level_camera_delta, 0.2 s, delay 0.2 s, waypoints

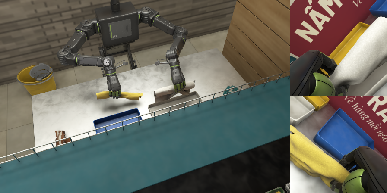R -204 1209 1023, -5 100 -1, 34 1 -94, 12, tips 16 34 124, 21 62 125, 4 61 125, -13 58 122, -27 59 110. L 169 1178 1028, 12 98 -14, -14 15 98, 14, tips 16 -32 124, 21 -61 126, 4 -60 124, -13 -57 122, -28 -58 109. Base. Camera 2164, -2 77 64, 100 2 0

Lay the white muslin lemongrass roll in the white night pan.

R500499500500501500488t499509497i500494498m500499500r501499500l500500500 L520507445499500499486t500490497i500507498m500500500r500501500l500501500 B500500500
